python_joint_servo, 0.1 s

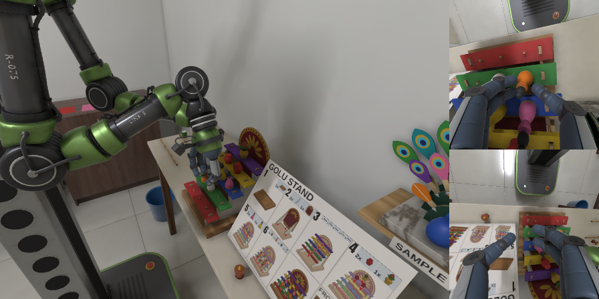R joints 4 -18 132 -31 -105 -113, 334 -270 284, -3 17 -99, -15 97 17, 27, tips 0 -23 146, 12 22 146, -12 21 147. L joints -44 12 75 -27 -102 -64, 421 -64 137, -4 -16 -99, 26 95 -16, 23, tips 0 21 145, 12 -20 146, -12 -19 146. Torso joints 817. Base. Camera 142 -745 666, 41 76 -51, 88 -47 -1
right.servo_j([0.066, -0.313, 2.306, -0.535, -1.826, -1.972])
right.gripper.move(0.027)
right.move_thumb(0.000, -0.023, 0.146)
right.move_index(0.012, 0.022, 0.146)
right.move_middle(-0.012, 0.021, 0.147)
left.servo_j([-0.764, 0.214, 1.315, -0.478, -1.776, -1.109])
left.gripper.move(0.023)
left.move_thumb(0.000, 0.021, 0.145)
left.move_index(0.012, -0.020, 0.146)
left.move_middle(-0.012, -0.019, 0.146)
torso.move(0.817)
base.move(0.000, 0.000, 0.000)

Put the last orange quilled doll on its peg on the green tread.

right.servo_j([0.224, -0.292, 2.249, -0.514, -1.762, -2.015])
right.gripper.move(0.028)
right.move_middle(-0.012, 0.022, 0.147)
left.servo_j([-0.764, 0.206, 1.407, -0.487, -1.851, -1.149])
left.gripper.move(0.024)
